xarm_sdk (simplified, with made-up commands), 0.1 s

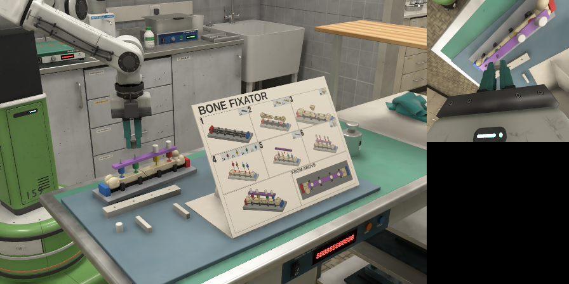R 680 -54 144, 1 -1 -100, 60 80 0, 14. Base. Camera 1583 -733 599, -63 68 -38, 73 68 0
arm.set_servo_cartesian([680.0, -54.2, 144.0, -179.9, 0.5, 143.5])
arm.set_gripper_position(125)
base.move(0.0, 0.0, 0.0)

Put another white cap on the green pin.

arm.set_servo_cartesian([676.8, -50.6, 143.6, -179.9, 0.3, 144.0])
arm.set_gripper_position(3)
